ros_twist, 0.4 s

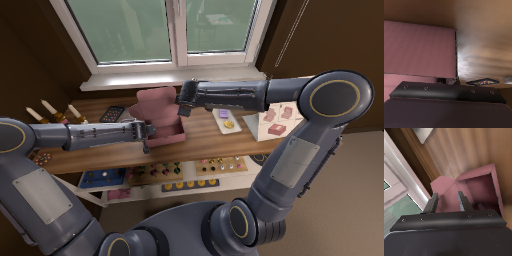R 539 -100 184, 65 1 -76, -70 40 -59, 49. L 564 107 24, 62 1 -78, -1 100 0, 7. Base. Head -14 50. Camera 45 -18 623, 62 -15 -77, -24 -97 0

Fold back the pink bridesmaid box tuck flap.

right_twist: {linear: {x: 0.018, y: -0.007, z: 0.052}, angular: {x: -0.44, y: 0.01, z: 0.55}}
right_gripper: {position: 0.056}
left_twist: {linear: {x: 0.000, y: 0.000, z: 0.000}, angular: {x: 0.00, y: 0.00, z: 0.00}}
left_gripper: {position: 0.008}
cmd_vel: {linear: {x: 0.000, y: 0.000}, angular: {z: 0.000}}
head: {pan: 0.00, tilt: 0.00}
